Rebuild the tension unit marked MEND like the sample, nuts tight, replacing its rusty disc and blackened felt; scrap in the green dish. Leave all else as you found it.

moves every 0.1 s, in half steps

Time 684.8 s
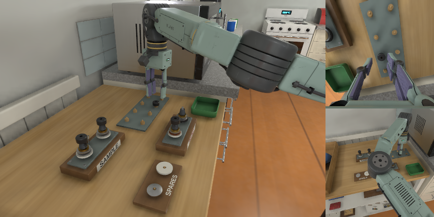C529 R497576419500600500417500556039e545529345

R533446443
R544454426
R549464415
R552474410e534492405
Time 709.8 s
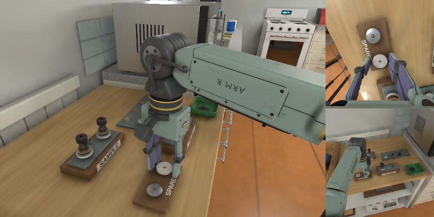C529 R502586339500600500417500555046e575535287

hold
hold
hold
hold
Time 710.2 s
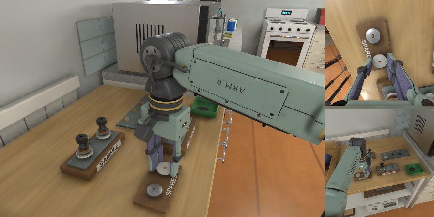C529 R502586339500600500417500555036e575535287

hold
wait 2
R500478500
R501454503
R504436515
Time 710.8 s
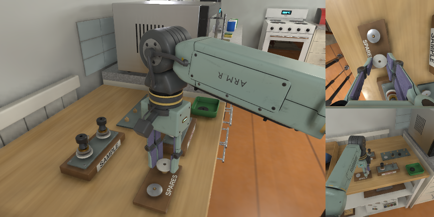C529 R502582340500600500417500555036e575533288

R510432530
R517434555
R523442579
R528454597
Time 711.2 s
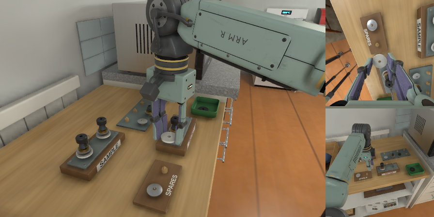C529 R505570347500600500417500555036e573525292

R529464602
R529476602
R530486605e467484548
R531500603e464492549
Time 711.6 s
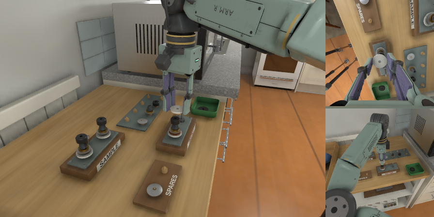C529 R511563371500600500417500555036e567520302

R529510598e465498547
R521522573
R513530545
R506522519
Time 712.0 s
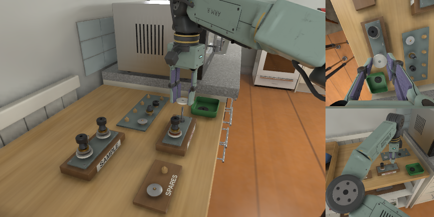C529 R516566386500600500417501555036e561520310

hold
hold
hold
R498510499
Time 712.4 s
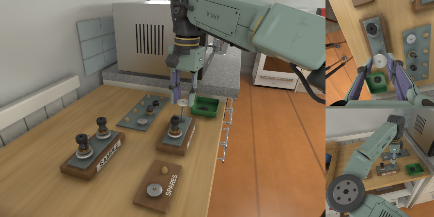C529 R516568387500600500417500555036e561521310

R498516499
R500520500
R500520500
R500528500
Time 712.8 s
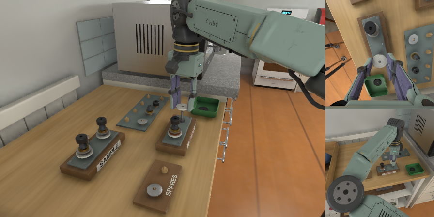C529 R516572387500600500417500555036e560522309

R500534500
R500524500
hold
hold
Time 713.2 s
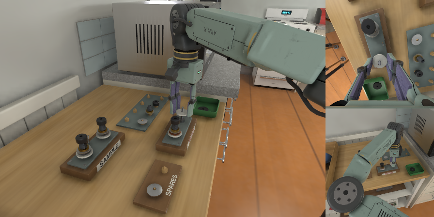C529 R516576387500600500417500555036e560524308

R500510500
R500520500
R500526500
R500522500
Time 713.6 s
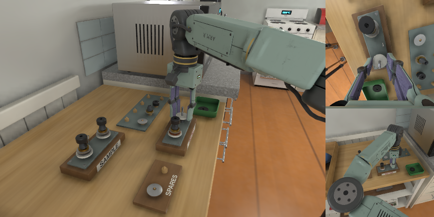C529 R516580387500600500417500555036e560525308

R500516500
R500508500
hold
hold
R500502500500500500510
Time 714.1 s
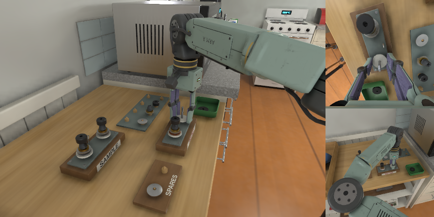C529 R516582387500600500417500555036e559526308

R500502500500500500508
hold
hold
R500496500
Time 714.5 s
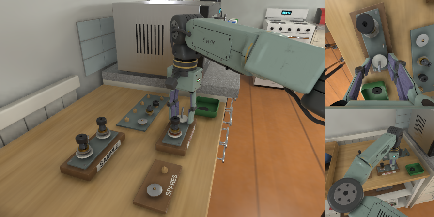C529 R516582387500600500417500555044e559526308

R500484500
R500468500
R500454500
R500444500
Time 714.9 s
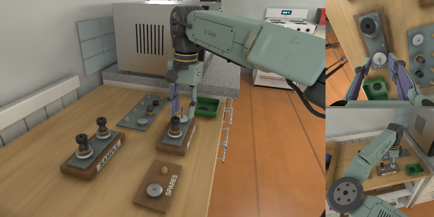C529 R516576387500600500417500555044e560524308

R500442500
R497444501500500500495
R483458503
R468474506
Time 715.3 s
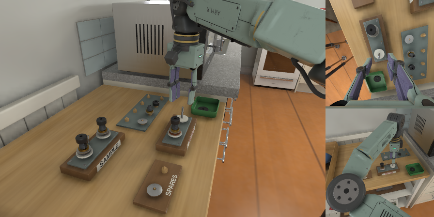C529 R515565387500600500417500555039e561519311

R442496509
R422512512
R412526514
R411536513
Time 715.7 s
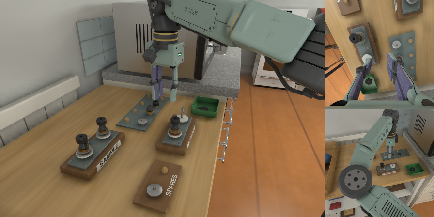C529 R501566389501600500417501555039e555521319

R418548512
R429556512
R453554508
R473544504
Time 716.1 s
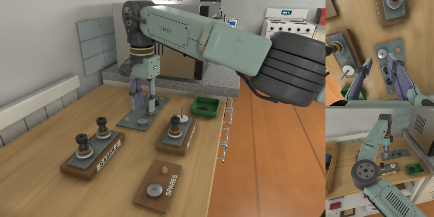C529 R487576392501600500417501555039e549527328

R488526501
hold
hold
hold
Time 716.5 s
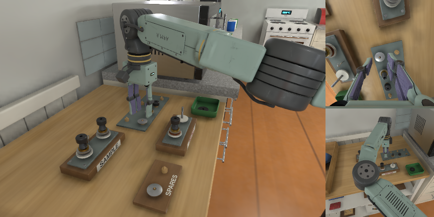C529 R485579392500600500417500555039e549529328

R500514500e497514496
R500530500
R500538500
R500532500
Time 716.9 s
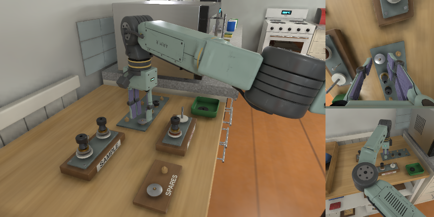C529 R485584392500600500417500555039e548532327

R500522500
R500512500
hold
hold
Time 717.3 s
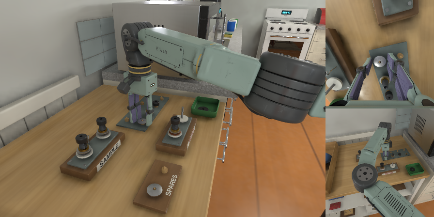C529 R485587392500600500417500555039e548533327

R500500500500500500485
hold
hold
hold
